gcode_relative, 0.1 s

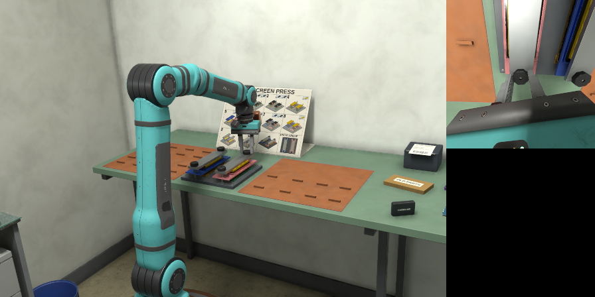R 637 -189 76, 0 0 -100, 6 100 0, 31. Base. Camera -1101 -532 683, 92 23 -32, 22 -97 -7

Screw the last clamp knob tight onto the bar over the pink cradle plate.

G91 G1 X-0.3 Y0.3 Z-0.2 A0.0 B0.0 C-11.9 S24.9
